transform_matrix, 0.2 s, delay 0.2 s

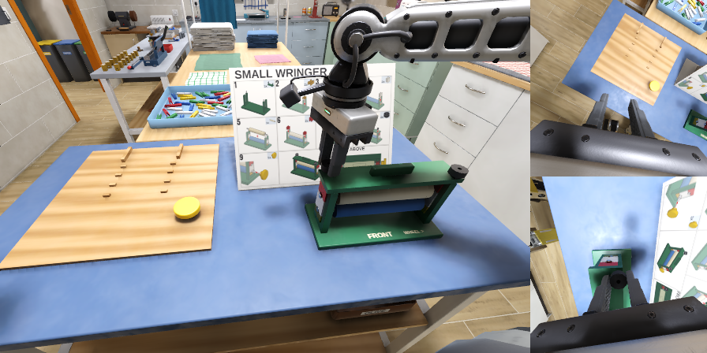R 389 -278 1022, 0 0 -100, 100 -10 0, 27. L 407 202 1222, 42 0 -91, 0 -100 0, 35. Base. Head -23 40. Camera 118 -33 1281, 70 -30 -64, -39 -92 0
right matrix: 0.097 0.995 0.000 0.389 0.995 -0.097 -0.002 -0.278 -0.002 0.000 -1.000 1.022; gripper: 0.027
left matrix: 0.906 -0.001 0.423 0.407 0.000 -1.000 -0.003 0.202 0.423 0.003 -0.906 1.222; gripper: 0.035
base: 0.000 0.000 0.000
head: -0.402 0.698

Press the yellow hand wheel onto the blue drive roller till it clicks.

right matrix: 0.108 0.994 -0.001 0.389 0.994 -0.108 -0.002 -0.278 -0.002 -0.001 -1.000 1.022; gripper: 0.035
left matrix: 0.906 -0.001 0.423 0.407 0.000 -1.000 -0.003 0.202 0.423 0.002 -0.906 1.223
head: -0.400 0.698
